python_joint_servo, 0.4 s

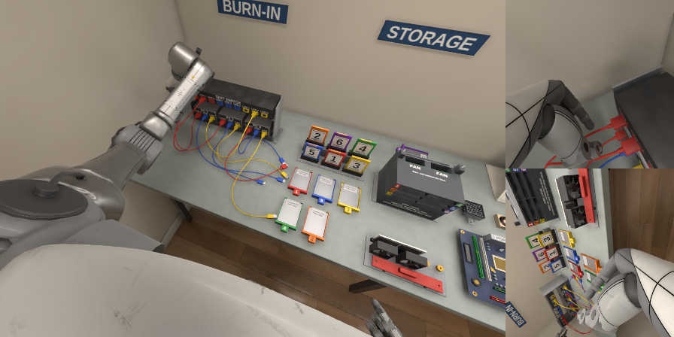R joints -62 17 4 143 96 -39 74, 230 -223 199, 62 72 31, 49 -4 -87, 9, tips 16 33 135, 16 68 135, 7 47 80, -11 44 71. L joints 38 37 -11 66 11 -92 99, 720 566 189, 24 -15 -96, 4 -99 16, 10, tips 15 -32 134, 16 -69 135, 7 -47 80, -11 -43 71. Torso joints 903. Base. Head 22 55. Camera 120 29 747, 53 21 -82, 38 -93 0
right.servo_j([-1.081, 0.305, 0.065, 2.493, 1.669, -0.683, 1.290])
right.gripper.move(0.009)
right.move_thumb(0.016, 0.033, 0.135)
right.move_index(0.016, 0.068, 0.135)
right.move_middle(0.007, 0.047, 0.080)
right.move_ring(-0.011, 0.044, 0.071)
left.servo_j([0.657, 0.645, -0.188, 1.152, 0.187, -1.601, 1.735])
left.gripper.move(0.010)
left.move_thumb(0.015, -0.032, 0.134)
left.move_index(0.016, -0.069, 0.135)
left.move_middle(0.007, -0.047, 0.080)
left.move_ring(-0.011, -0.043, 0.071)
torso.move(0.903)
base.move(0.000, 0.000, 0.000)
head.move(0.385, 0.959)

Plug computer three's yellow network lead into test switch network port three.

right.servo_j([-1.081, 0.305, 0.064, 2.494, 1.667, -0.683, 1.292])
right.move_thumb(0.015, 0.032, 0.134)
left.servo_j([0.505, 0.598, -0.182, 1.535, 0.150, -1.774, 1.687])
left.move_thumb(0.016, -0.031, 0.134)
left.move_index(0.017, -0.069, 0.135)
left.move_ring(-0.011, -0.044, 0.071)
